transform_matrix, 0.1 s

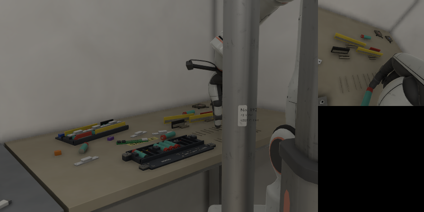R 546 123 866, 2 0 -100, 100 -5 2, 38, tips 21 24 177, 21 106 178, 9 62 94, -14 58 83, -30 58 75. Base. Camera -549 246 1149, 98 7 -21, 7 -100 -3
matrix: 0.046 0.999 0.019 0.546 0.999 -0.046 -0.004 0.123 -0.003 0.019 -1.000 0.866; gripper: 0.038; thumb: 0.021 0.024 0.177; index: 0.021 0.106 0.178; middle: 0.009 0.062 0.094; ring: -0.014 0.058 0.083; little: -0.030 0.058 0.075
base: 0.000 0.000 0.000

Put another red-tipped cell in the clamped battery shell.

matrix: -0.102 0.995 0.011 0.531 0.995 0.102 0.008 0.142 0.007 0.012 -1.000 0.866; gripper: 0.023; thumb: 0.021 0.035 0.176; index: 0.022 0.095 0.177; middle: 0.009 0.062 0.091; ring: -0.015 0.059 0.080; little: -0.030 0.059 0.073
